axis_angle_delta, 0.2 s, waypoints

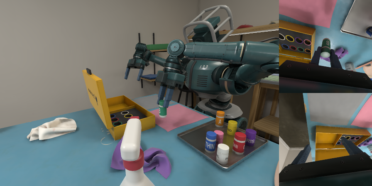R 466 -185 167, 46 21 -86, -43 90 0, 100. L 500 219 133, 33 3 -94, -7 100 0, 28. Base. Camera 792 668 338, -38 -88 -29, -91 41 -6

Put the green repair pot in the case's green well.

right position: 0.0 0.0 0.0; rotation: 0.84 0.21 0.49 0.1
left position: 3.6 -2.9 -0.1; rotation: -0.15 -0.97 -0.21 0.4; gripper: 2.3
